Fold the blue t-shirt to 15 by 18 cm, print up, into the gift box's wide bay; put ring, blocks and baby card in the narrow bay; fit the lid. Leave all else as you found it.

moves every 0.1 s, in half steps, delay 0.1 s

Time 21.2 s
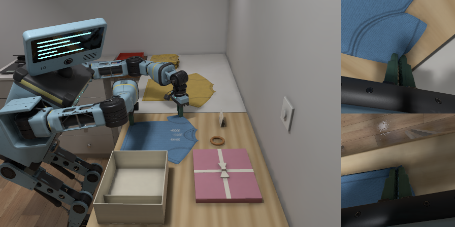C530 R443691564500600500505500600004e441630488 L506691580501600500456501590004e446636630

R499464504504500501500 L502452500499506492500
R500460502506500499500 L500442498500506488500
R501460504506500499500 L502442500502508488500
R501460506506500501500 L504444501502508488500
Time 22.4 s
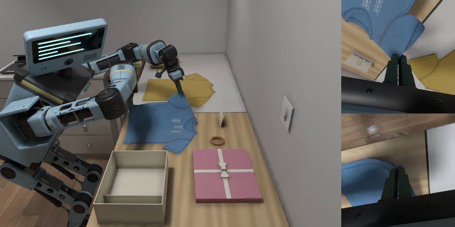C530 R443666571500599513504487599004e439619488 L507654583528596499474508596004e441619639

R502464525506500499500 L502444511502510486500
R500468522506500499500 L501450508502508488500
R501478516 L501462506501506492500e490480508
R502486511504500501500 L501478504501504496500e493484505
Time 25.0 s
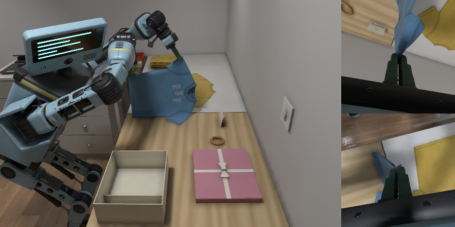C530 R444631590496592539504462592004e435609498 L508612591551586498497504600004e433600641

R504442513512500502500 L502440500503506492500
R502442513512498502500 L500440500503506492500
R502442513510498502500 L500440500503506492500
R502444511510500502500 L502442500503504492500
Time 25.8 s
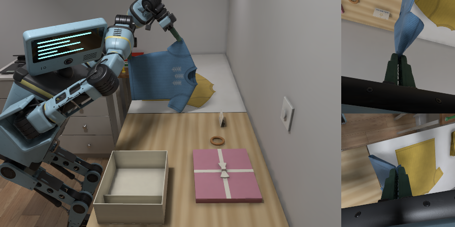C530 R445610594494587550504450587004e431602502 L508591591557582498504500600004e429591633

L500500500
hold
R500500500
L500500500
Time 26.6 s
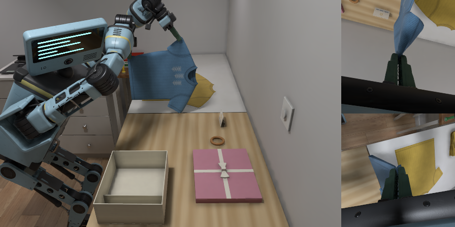C530 R445610593494586550504450587004e431602502 L508591591557582498504500600004e429591633

hold
hold
hold
hold
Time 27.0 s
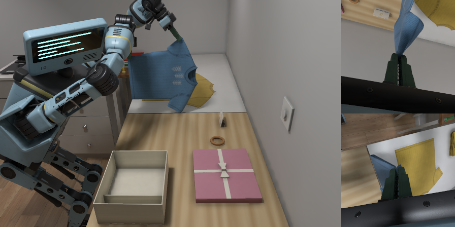C530 R445610593494586550504450587004e431602502 L508591591557582498504500600004e429591633

hold
hold
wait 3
R502488498502498502500 L502488498500502498500
R505476497501496504500 L505478497
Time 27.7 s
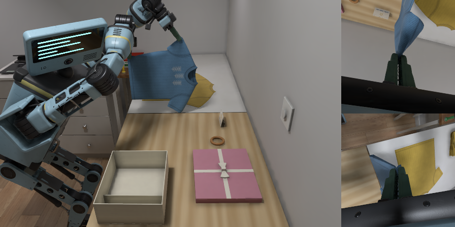C530 R445610593494586550504450587004e431601502 L508590591557582497504500600004e429591633

R504484487501496504500 L504484487
R502502476501496506500 L503500474498500500500
R502516464501498506500 L501514462496500501500
R501522460499498504500 L500522455494500501500
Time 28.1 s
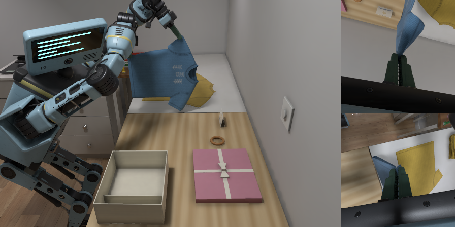C530 R446609589489586550504450586004e433603499 L509590586557582496504502600004e430590628

R499522457 L500524455494500501500
R499522459 L499522457493502503500
R499520461498500502500 L498522457495502505500
R496522463e505512460 L497522459495500505500
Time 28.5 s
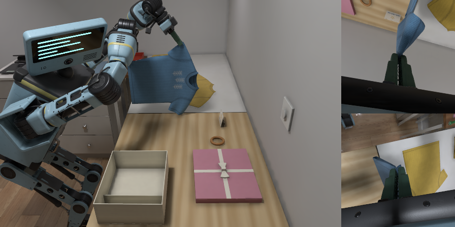C530 R446614580488586550504450587004e435608490 L509594576556583492505506600004e432592625

R496524463498500502500 L497524461495500503500
R498526463 L497526461493500503500
R498528465496498501500 L498528463
R498528467494500501500 L500530465496502501500
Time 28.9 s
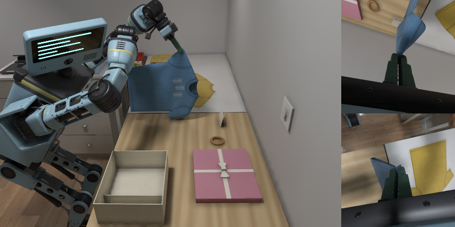C530 R445619572487587548504452588004e437611481 L508600568554584489504510599004e434595622

R498530467494500501500 L498530467494502501500
R497532469 L498530465494500501500
R499532469496500501500 L498532467496500501500
R500532467494500501500 L498534465496500501500
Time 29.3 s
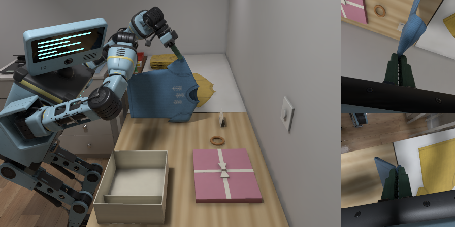C530 R445626565487588545504455589004e437615475 L508607560553584486505514599004e436598621

R498532467494500499500 L500532467494500501500
R498534467494500499500 L498534467
R498534467494500499500 L498532467496502501500
R497532469494500499500 L498532467496502501500
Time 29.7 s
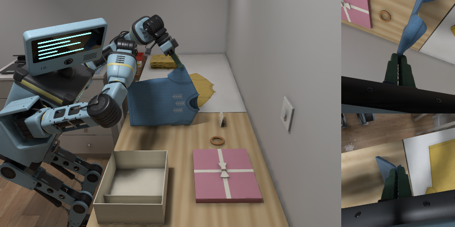C530 R444633558488590541504459591004e437619469 L508614553552583483505517598004e438601619

R499532469494500499500e493510468 L498532467496500501500
R500530467494500499500 L498532467e504508489
R498530467494500499500 L498532467496500501500
R498532467494500499500 L498530467
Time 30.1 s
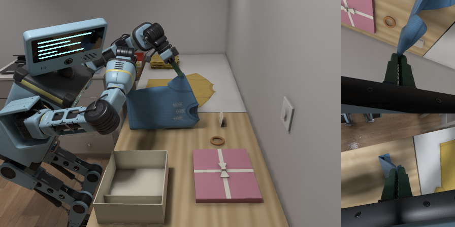C530 R444640551489592537504463593004e436622462 L507621546552583481504520598004e439604617

R498532467494500499500 L500534467496502501500
R498532467494500499500 L498532467
R498532467494500499500 L497532469498500502500
R498532467494500499500 L498530467496500501500
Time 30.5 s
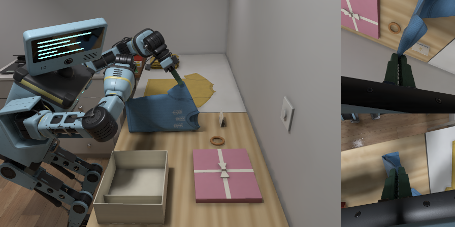C530 R444647544490594533503467594004e434625456 L507628539551583479505522597004e441607613

R498532467494502497500 L498532467
R497532469492502497500 L497534469498500502500
R497532469492500499500 L498532467496500501500
R498532467492500499500 L498532467
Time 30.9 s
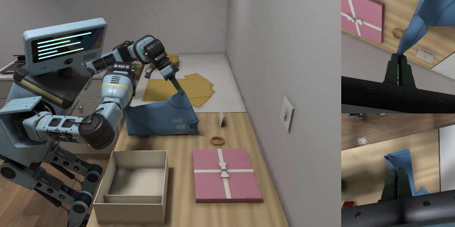C530 R443654537492595529503472596004e432629451 L507635532550583476504525597004e442611609

R498532467492502497500 L497534469
R498532467492502497500 L498532467498502500500
R498534467492500497500 L497532469496500501500
R497532469494500497500 L499532471
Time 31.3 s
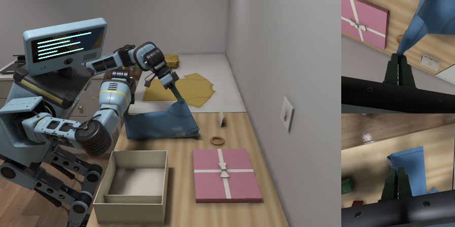C530 R443662530494597524504477597004e430632445 L506642525550583475504527596004e443614605

R498526475494500497500 L498526475
R499518482 L499516482
R499508492 L499508492
hold
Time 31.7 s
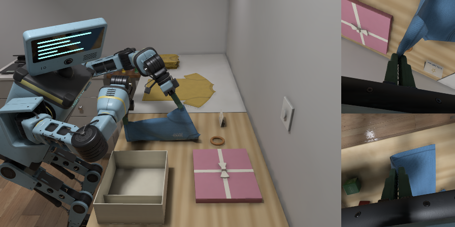C530 R443666526496598521503479598004e428634442 L506647521549583475504527596004e443616602

hold
L500500500
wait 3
R501506494498502498500 L499504492498502502500
R500510488496502497500 L501510484
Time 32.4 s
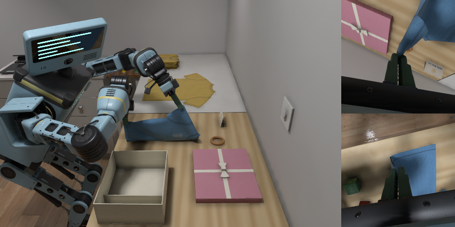C530 R443666526496598521503479598004e428634442 L506647521549583474504527596004e443617601

R499516482494502497500 L500516476496500501500
R500520478492500497500 L501518472496498501500
R502524478492500497500 L501522474496498501500
R502524480491502496500e494498491 L500524478495500503500
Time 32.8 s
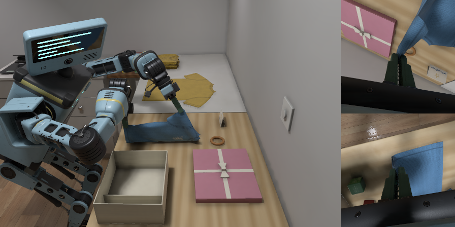C530 R443670521499599517504483598004e426635440 L506650516548583472504530595004e443619597

R500524480490502498500 L500524486495500503500
R500522480490500498500 L500522490497498506500
R500524480488500498500 L499526494497498506500
R500526480486500498500 L500526500499496506500
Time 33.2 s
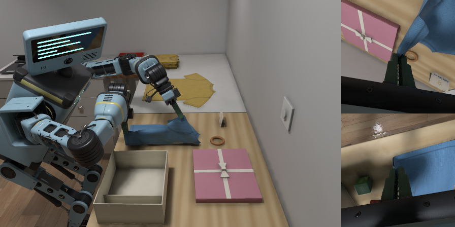C530 R443675517501600510504490599004e425635438 L506655512545584470501533595004e443622595

R499526482484500499504 L501528508499494508500
R499526482484500501500 L500530510498494510500
R499524482484500501500 L502530513500494510500
R499522486486500501500 L504528513500492510500
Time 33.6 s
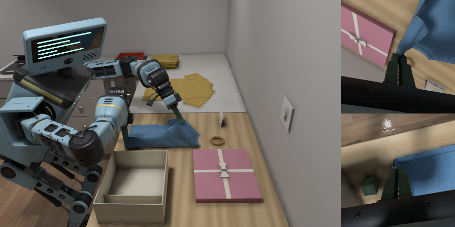C530 R443681513501600498505502600004e426636440 L506662514542586471496533594004e444625595

R499518494487500502500 L501528514501492508500
R500514498492500501500 L501526518501492508500
R500512500494500501500 L502524521503492509500
R500510502494500501500 L502522523503492509500
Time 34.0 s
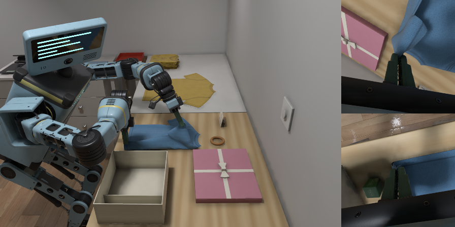C530 R443684511500600490505510599004e428637442 L507668518537589474488532594004e445628596

R500508502 L502522523503492509500
R500508502496500499500 L502524525503492509500
R500508502496500499500 L500524522505492509500
R502506502 L500524520505492507500
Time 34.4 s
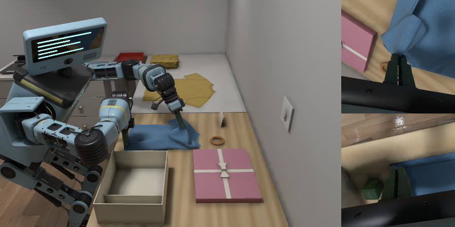C530 R443686512500599487504513599004e429637444 L507673523533592478480529594004e445630598

R502506502 L501524516503492507500
R500506502 L501526514503490509500
R499506504 L501526514505490509500
R499506504 L500528512505490509500
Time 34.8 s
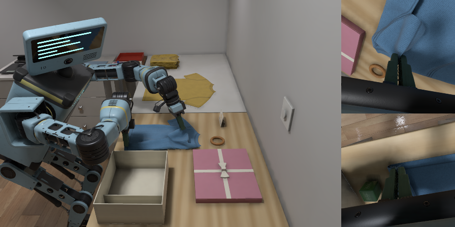C530 R443687512500599486505514599004e429638445 L507678526528594483472525593004e445632597

R500506502502500500500 L500528510503490509500
R502506502504500501500 L500528510503490507500
R502506502504500499500 L501530508503490507500
R500504502504500499500 L501530506505490509500
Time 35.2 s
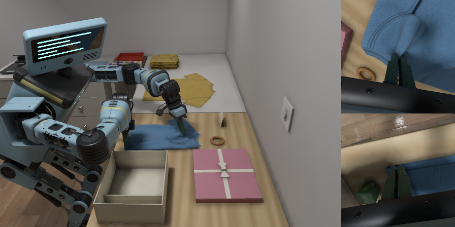C530 R443689513500599488505512599004e429639444 L507684529524596487464521591004e445635595

R500504502504500501500 L501524504503490507500
R500502502504500501500 L499516504501492504500
hold
L500504500
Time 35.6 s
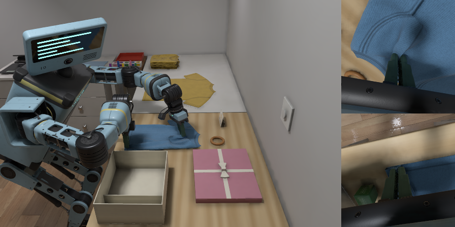C530 R443689513500600491505509599004e429640443 L507689530520597490458518589004e444637592

hold
hold
hold
hold
R501502504504500499500 L498502498502500502500
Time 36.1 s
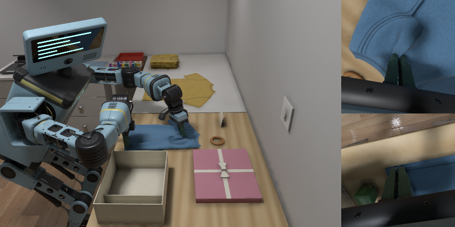C530 R443689514500600491505509600004e429640443 L507689529520597490458518589004e444637592

R501504508508500499500 L499506494503500505500
R500506510508500499500 L500508490505500505500
R500506510508500499500 L501508492
R499504506506500501500 L501504496
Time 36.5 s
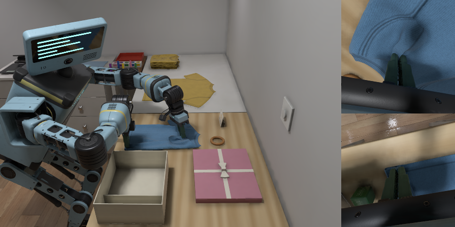C530 R443690515501600496505504600004e428642442 L507690528517598492458515589004e442637586

hold
hold
hold
R501502506502498500528 L500502500500500502528
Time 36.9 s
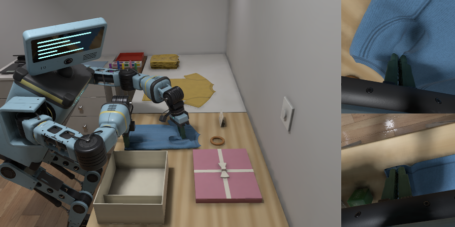C530 R443691516500600498505502600004e428642442 L507690528517598492458514589004e442637585

R502502513 L500504500
R501502516502500500500
R501502514502500500500e506494509 L500504502
R501502508
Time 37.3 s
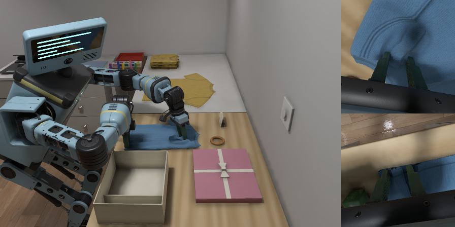C530 R443691519500600500504500600032e429642444 L507690528517598492458514589032e442638585

L500504502
hold
hold
R500486500 L500488502502502500500
R500468502 L501470504502504498500
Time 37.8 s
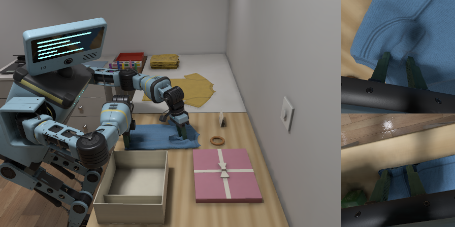C530 R443690519500600500504500600032e429641444 L507690528516598493458514590032e442637585

R501456504 L501454506500506498500
R501454506500500498500 L500448514502510498500
R502460513 L498452522504514501500
R500470520 L495462528504514503500
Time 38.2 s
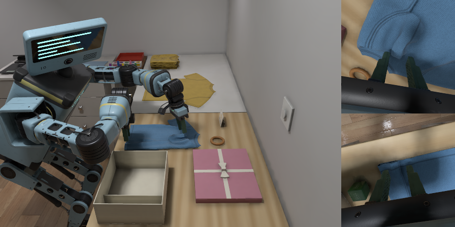C530 R443681521501600500504500600032e430636445 L507679531517598493465512593032e443632589

R502476533 L495468540504516503500
R502480543 L495472550504518503500
R503484553 L493476562503520505500
R502488559 L490482565505520507500
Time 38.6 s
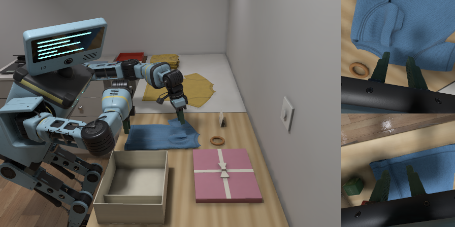C530 R443676529501600500504500600032e434634454 L506673541514599494477509597032e445628601

R501492551 L492488557503516505500
R502496537e512490535 L493496541503512505500
R500500520e505492515 L496500522
R499500506502500500500
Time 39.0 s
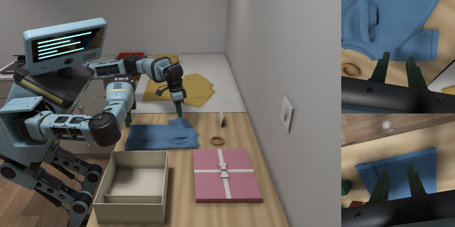C530 R444675538500600500504500600032e437632462 L504672551510599495486507599032e446628609

hold
hold
R501502514 L501502518500492502497
R505506531 L504508537499484504497
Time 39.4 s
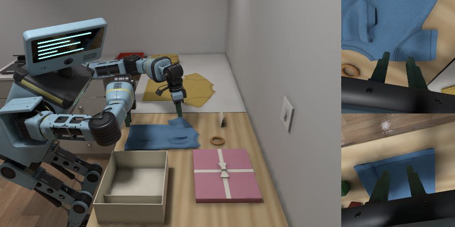C530 R444675539500600501504499600032e437632463 L504672552510599495484506599030e446628610

R506512546 L507518554501476506500
R505518550498502500500 L507526562501472508500
R504526545 L506532558501472508500
R505530541500500500500 L505538550503474509500
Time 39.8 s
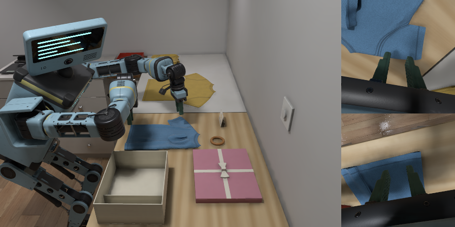C530 R445679549500600500505500600032e440633473 L505677564505600497465505594029e447631619

R504538533 L505546540503478507500
R504542525 L506550534503482507500
R501538518 L506544523503488505500
R500530510 L502534513502492502500
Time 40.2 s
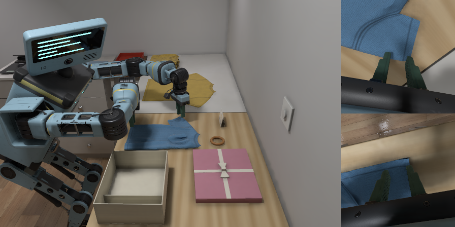C530 R445687555500600500504500600032e441638478 L507687571501600499452501588029e447636621

R501516504 L501518504
L500506502
hold
hold
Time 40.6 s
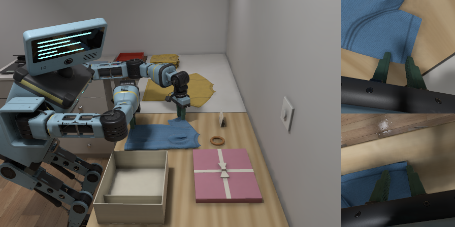C530 R445689555500600500504500600032e441639479 L507689572500600500451501587029e447637621

hold
R500502500 L500502500
R500504500 L500504500
R498506500 L500506500
R498506500 L500506500
R500506498 L500506500502500502500
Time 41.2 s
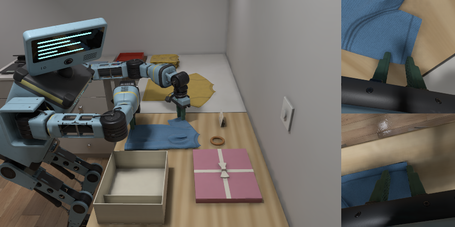C530 R445690555500600500504500600032e441640479 L507690572500600500451501587029e447637622

R500506498 L500506500
R500506500500500500497 L500506500500500500500
R500506500 L500506500
R500506500e500496500 L500506500
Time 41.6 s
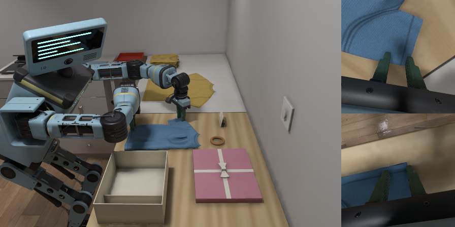C530 R445691555500600500504500600029e441641479 L507691572500600500451500587029e447638621

R500506500 L500508500
R500500500 L500500500
hold
hold
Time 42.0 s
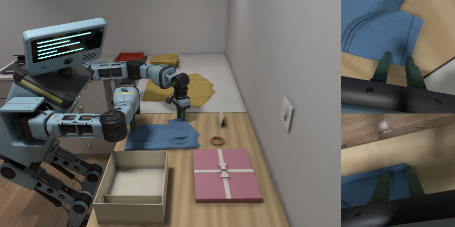C530 R445691555500600500504500600029e441640479 L507691572500600500451500587029e447638621

hold
hold
hold
R500502500 L500502500
R500504500 L500504500
L500506500
R500506500
L500506500
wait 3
R500506500500500500497 L500508500500500500497
R500506500500500500496
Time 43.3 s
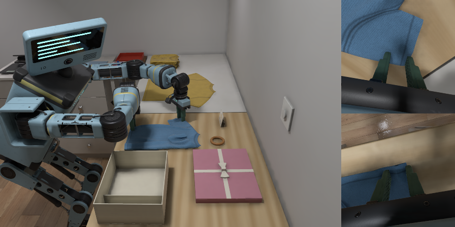C530 R445692555500600500504500600029e441640479 L507691572500600500451500587029e447638621

L500506500500500500497
R500506502502500500497
L502508500500500502497
R500506500500500500497
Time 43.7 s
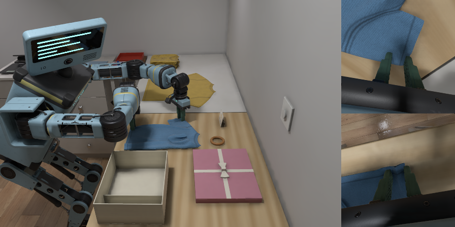C530 R445692555500600500505500600023e441640478 L507691572500600500451500587021e447638621

L500506500502500500497
R502506500500500500497
L500508500500500500497
R500506500500500500497
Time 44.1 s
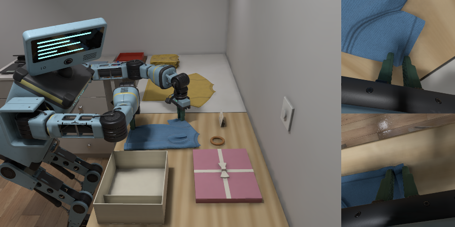C530 R445692555500600500505500600017e441640478 L507691572500600501451499587016e447638621

L500508502500500500497
R502506502500498500497
L502506500500500500497
R500506500502500500497
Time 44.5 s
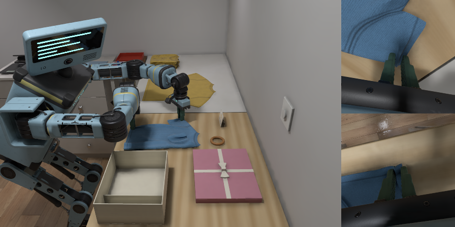C530 R445692555500600500504500600012e441640479 L506691572500600500451500587010e447638621

L502508500500500502497
R500506500500500500497
hold
hold
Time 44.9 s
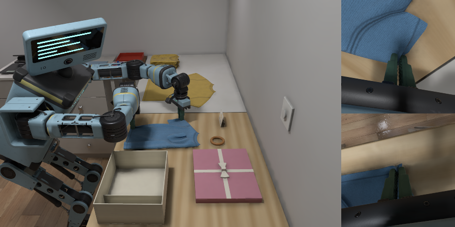C530 R445692555501600500504500600005e441640478 L507691572499600500451500587006e447638621

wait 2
R502508500500500502508
hold
R502506500
hold
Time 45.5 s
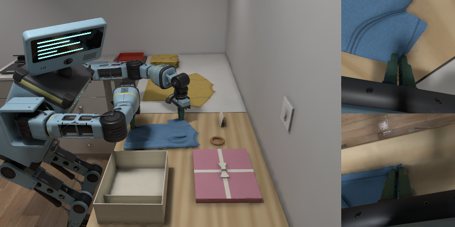C530 R445692555500600500504500600005e441640479 L507691572499600500451500587006e447638620

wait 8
R500506500500500500504 L500506500500500500497
hold
hold
L500506502500500500504
R502506500
